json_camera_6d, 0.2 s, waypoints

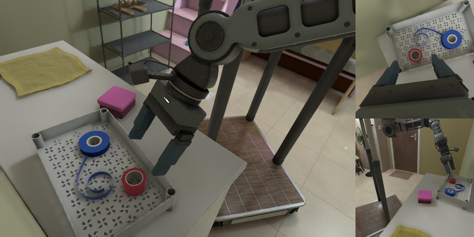R -54 58 428, -50 79 36, -53 -61 59, 85. Camera 456, 10 -74 -66
{"arm": {"position": [-0.054, 0.058, 0.428], "rotation": [-0.682, -0.105, -0.724, -0.533, -0.607, 0.590], "gripper": 0.085}}

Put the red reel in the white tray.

{"arm": {"position": [-0.029, 0.028, 0.421], "rotation": [-0.682, -0.104, -0.724, -0.532, -0.608, 0.589], "gripper": 0.094}}
